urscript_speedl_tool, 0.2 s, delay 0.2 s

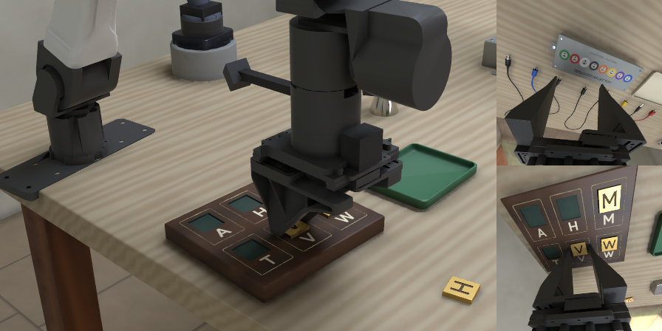R 27 359 579, 1 100 -2, 74 0 67, 34. L 417 262 1049, -1 100 -1, 58 1 82, 75. Camera 390, -2 47 88, 100 3 0

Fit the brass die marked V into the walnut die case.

speedl(in_tool([0.003, 0.000, -0.040, 0.00, 0.01, 0.00]), a=5) # right
rq_move(68) # right
speedl(in_tool([0.000, 0.000, 0.000, 0.00, 0.00, 0.00]), a=5) # left
rq_move(0) # left
